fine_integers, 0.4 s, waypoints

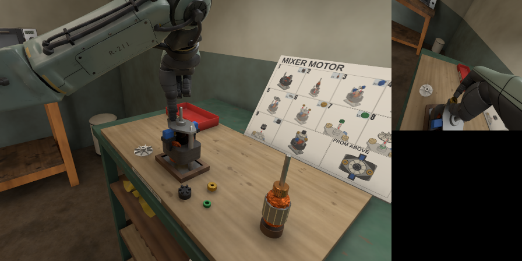R 621 157 158, 0 0 -100, 18 98 0, 8, tips 20 37 149, 21 74 150, 8 54 76, -13 50 68. Camera 524 -346 350, 27 86 -43, 96 -29 2
62146,15742,15813,-2865,-31256,-29,765,2048,3719,14861,2113,7419,14960,824,5369,7627,-1342,5048,6796

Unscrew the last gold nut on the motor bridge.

62085,15743,15818,-12052,-29002,9,1107,2013,3450,14863,2113,7728,14961,819,5321,7646,-1340,5040,6834
